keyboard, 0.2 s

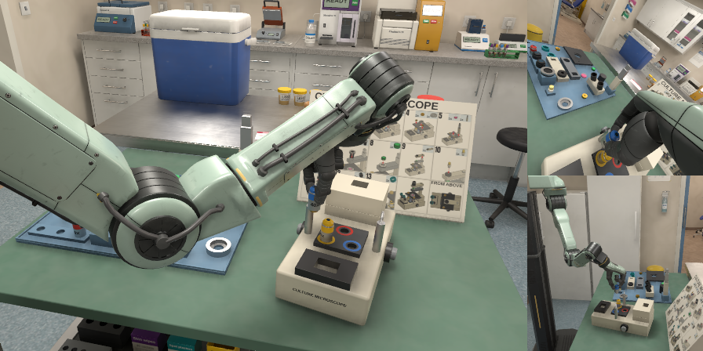R 106 368 671, -1 100 1, -26 -1 97, 7, tips 19 38 148, 21 76 150, 8 53 76, -13 52 67. Camera 561, 1 45 89, 100 -3 0

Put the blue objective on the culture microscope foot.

> d43 f13 s8 x7
